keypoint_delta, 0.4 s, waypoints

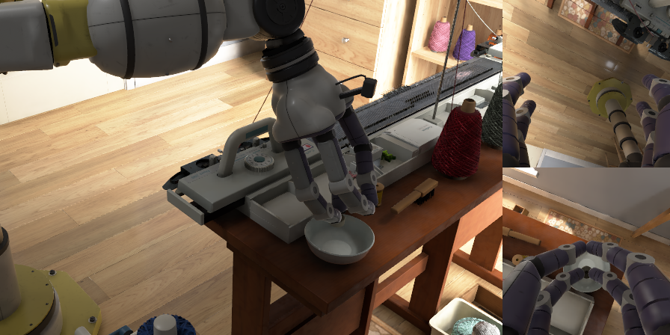R 182 554 806, 44 88 -20, -41 0 -91, 0, tips 29 -11 234, 29 12 234, -29 17 236, -29 -16 235. L -39 388 1326, 0 100 0, -38 0 -93, 202, tips 29 117 235, 29 -117 235, -29 -117 235, -29 117 235. Camera 1410, 2 52 85, 100 -3 0

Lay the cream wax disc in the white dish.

R502513496507496507505497498t500501499i500497499m500493497r500507497 L500500500500500500500500500
